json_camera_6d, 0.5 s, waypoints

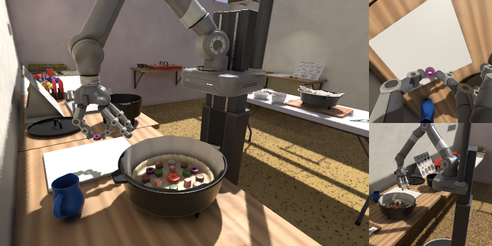R -315 36 743, -3 94 35, 100 1 8, 24, tips 0 -26 176, 30 117 163, 0 22 178, -30 118 163. Base. Camera 439, 5 -93 -35
{"arm": {"position": [-0.315, 0.036, 0.743], "rotation": [-0.068, -0.353, 0.933, 0.997, 0.008, 0.075], "gripper": 0.024, "thumb": [0.000, -0.026, 0.176], "index": [0.030, 0.117, 0.163], "middle": [0.000, 0.022, 0.178], "ring": [-0.030, 0.118, 0.163]}, "base": [0.000, 0.000, 0.000]}

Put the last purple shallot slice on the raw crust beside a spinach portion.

{"arm": {"position": [-0.230, 0.027, 0.668], "rotation": [-0.221, -0.350, 0.910, 0.975, -0.059, 0.214], "gripper": 0.021, "thumb": [0.000, -0.025, 0.176], "index": [0.030, 0.117, 0.163], "middle": [0.000, 0.020, 0.178], "ring": [-0.030, 0.121, 0.161]}, "base": [0.000, 0.000, 0.000]}
